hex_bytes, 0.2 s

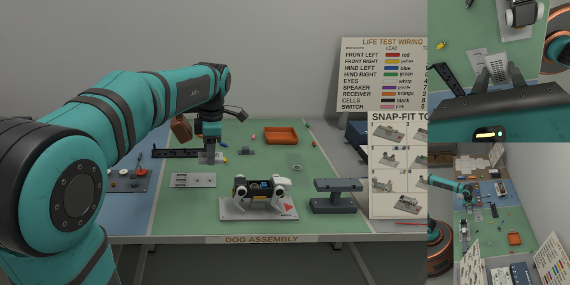R -7 471 772, -1 100 1, 8 1 -100, 42. Camera 616, 0 48 87, 100 0 0

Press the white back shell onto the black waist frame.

A5993B8077FF7FA83DA54
